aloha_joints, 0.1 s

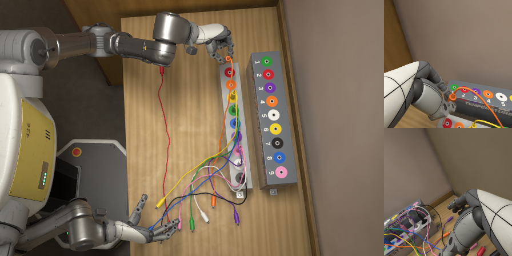R joints -29 9 -37 139 -28 -46 90, 408 -112 212, 54 67 -51, 78 -63 0, 104, tips 9 -10 133, 25 112 135, 7 113 135, -11 113 131. L joints 12 30 -4 129 13 -88 71, 600 350 291, 39 -35 -85, -76 -65 -8, 2, tips 16 -37 134, 18 -62 136, 7 -48 68, -11 -46 60. Torso joints 855. Base. Camera 512 -169 1460, -1 24 -97, 100 2 -1
[0.206, 0.530, -0.065, 2.250, 0.220, -1.542, 1.243, 0.02, 0.016, -0.037, 0.134, 0.018, -0.062, 0.136, 0.007, -0.048, 0.068, -0.011, -0.046, 0.060, -0.513, 0.157, -0.637, 2.426, -0.486, -0.800, 1.578, 1.00, 0.009, -0.010, 0.133, 0.025, 0.112, 0.135, 0.007, 0.113, 0.135, -0.011, 0.113, 0.131, 0.855, 0.000, 0.000, 0.000]

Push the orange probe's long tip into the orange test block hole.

[0.170, 0.429, -0.038, 2.168, 0.178, -1.373, 1.296, 0.00, 0.022, -0.064, 0.123, 0.022, -0.035, 0.124, 0.007, -0.048, 0.068, -0.011, -0.046, 0.060, -0.514, 0.157, -0.638, 2.427, -0.486, -0.799, 1.578, 1.00, 0.009, -0.010, 0.133, 0.025, 0.112, 0.135, 0.007, 0.113, 0.135, -0.011, 0.113, 0.131, 0.855, 0.000, 0.000, 0.000]
